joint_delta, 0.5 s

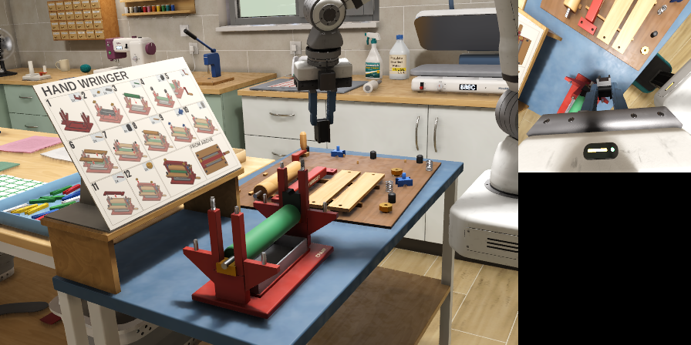R joints -38 7 113 -12 58 92, 425 233 269, 13 -13 -98, -74 -67 -1, 24. Torso joints 544. Base. Camera -148 1259 528, 56 -77 -30, -82 -57 -6

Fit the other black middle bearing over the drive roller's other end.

R369600339503512251476 B500500500
